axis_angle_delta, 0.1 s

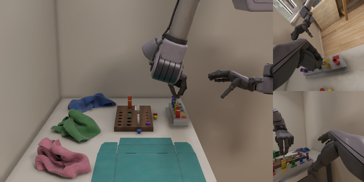R 489 61 132, -6 89 -44, 70 35 62, 96, tips 15 -12 123, 26 105 124, 5 106 125, -16 106 122, -40 102 103. L 385 250 116, 0 0 -100, -26 97 0, 0, tips 16 -40 123, 21 -49 125, 5 -55 125, -12 -43 55, -28 -40 51. Base. Camera -1129 424 533, 97 0 -25, 0 -100 0

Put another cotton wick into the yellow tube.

right position: 0.0 0.0 0.0; thumb: 0.0 0.0 0.0; index: 0.0 0.0 0.0; ring: 0.0 0.0 0.0
left position: -0.1 0.0 -0.6; rotation: 0.29 -0.96 0.00 1.1; thumb: 0.0 -0.6 -0.2; index: 0.0 0.1 -0.1; middle: 0.0 0.5 -0.2; ring: 0.0 0.0 0.0; little: 0.0 0.0 0.0
